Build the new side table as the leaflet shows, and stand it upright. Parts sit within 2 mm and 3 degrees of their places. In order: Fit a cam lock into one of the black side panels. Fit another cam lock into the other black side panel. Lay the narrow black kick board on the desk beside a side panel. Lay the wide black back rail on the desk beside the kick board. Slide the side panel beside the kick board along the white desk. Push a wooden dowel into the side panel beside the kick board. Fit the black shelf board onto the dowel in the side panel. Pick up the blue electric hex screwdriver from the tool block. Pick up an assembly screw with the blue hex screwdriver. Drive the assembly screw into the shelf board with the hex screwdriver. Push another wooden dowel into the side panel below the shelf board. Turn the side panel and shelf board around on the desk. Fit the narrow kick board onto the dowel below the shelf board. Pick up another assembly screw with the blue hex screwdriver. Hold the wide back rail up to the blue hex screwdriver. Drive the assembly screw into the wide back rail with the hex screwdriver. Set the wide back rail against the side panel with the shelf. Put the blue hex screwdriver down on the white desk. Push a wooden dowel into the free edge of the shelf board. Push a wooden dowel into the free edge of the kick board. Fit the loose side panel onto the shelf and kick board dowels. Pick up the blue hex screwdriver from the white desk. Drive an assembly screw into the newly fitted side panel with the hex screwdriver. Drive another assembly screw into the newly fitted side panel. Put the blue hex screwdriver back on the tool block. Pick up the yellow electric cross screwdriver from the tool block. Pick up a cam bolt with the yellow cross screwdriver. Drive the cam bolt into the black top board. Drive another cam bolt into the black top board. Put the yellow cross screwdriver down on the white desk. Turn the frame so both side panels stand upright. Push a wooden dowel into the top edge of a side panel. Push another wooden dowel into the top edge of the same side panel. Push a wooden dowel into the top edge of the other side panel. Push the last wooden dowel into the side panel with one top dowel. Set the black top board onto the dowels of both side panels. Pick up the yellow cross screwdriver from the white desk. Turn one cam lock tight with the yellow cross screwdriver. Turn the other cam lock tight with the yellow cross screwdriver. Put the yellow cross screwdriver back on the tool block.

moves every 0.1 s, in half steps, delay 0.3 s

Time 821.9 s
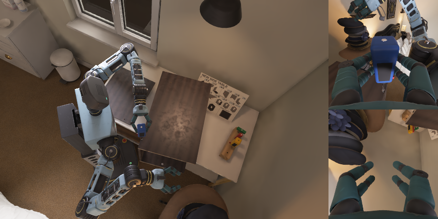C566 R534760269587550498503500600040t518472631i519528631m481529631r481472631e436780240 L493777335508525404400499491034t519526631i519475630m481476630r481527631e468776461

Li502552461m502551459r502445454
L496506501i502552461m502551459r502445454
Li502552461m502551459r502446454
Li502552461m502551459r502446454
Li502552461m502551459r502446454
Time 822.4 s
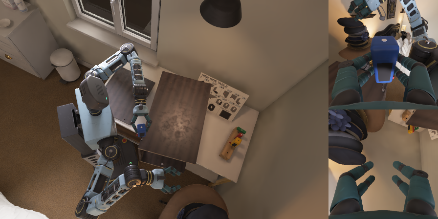C566 R534760269587550498503500600040t518472631i519528631m481529631r481472631e436780240 L493777335508525404400499491034t518526631i519475630m481476630r481527631e468777461

Li502552461m502551459r502446454
Li502552461m502551459r502446454
Lt500461480i502552461m502551459r502446454
L496506501i502552461m502551459r502446454
Li502552461m502551459r502446454
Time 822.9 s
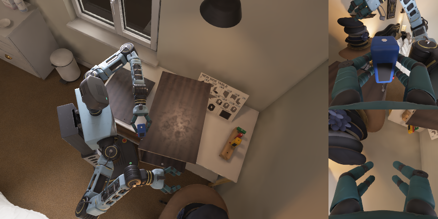C566 R534760269587550498503500600040t518472631i519528631m481529631r481472631e436780240 L493777335508525404400499491034t518526631i519475630m481476630r481527631e468777461

Li502552461m502551459r502446454
Li502552461m502551459r502446454
Li502552461m502551459r502446454
Li502552461m502551459r502446454
Li502552461m502551459r502446454
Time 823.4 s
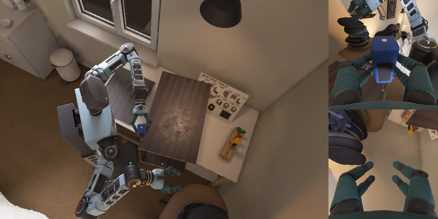C566 R534760269587550498503500600040t518472631i519528631m481529631r481472631e436780240 L493778335509525404400499491034t518526631i519475630m481476630r481527631e468777461

L497506500i502552461m502551459r502446454
Li502552462m502551460r502446454
Li502552462m502551460r502446454
Li502552462m502551460r502446454
Li502552462m502551460r502446454
